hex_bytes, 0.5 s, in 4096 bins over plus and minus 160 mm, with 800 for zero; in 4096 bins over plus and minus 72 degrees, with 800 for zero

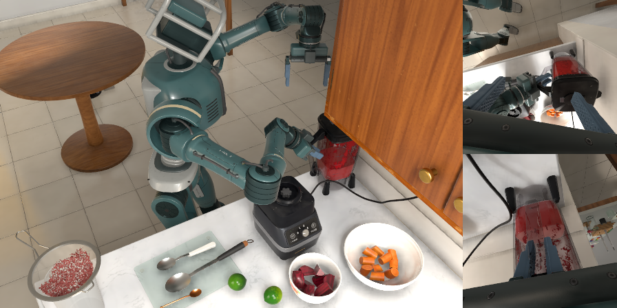R 263 1012 1124, 70 68 22, -30 0 95, 16. L 220 797 1230, -1 98 -20, 100 1 -2, 110. Base. Camera 1165, -2 67 74, 100 3 0

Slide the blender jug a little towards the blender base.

800800800800800800FFF6E08047BC7478FF898000800800800
